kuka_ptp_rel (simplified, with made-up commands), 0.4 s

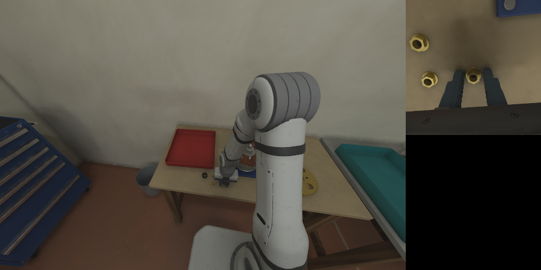R joints -20 25 138 0 16 19, 385 117 13, 0 0 -100, 3 -100 0, 26. Torso joints 465. Base. Head 10 42. Camera 6 165 703, 73 13 -67, 18 -98 0

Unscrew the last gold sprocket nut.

PTP_REL {A1 0.49, A2 -5.29, A3 -0.80, A4 0.08, A5 6.17, A6 6.65}
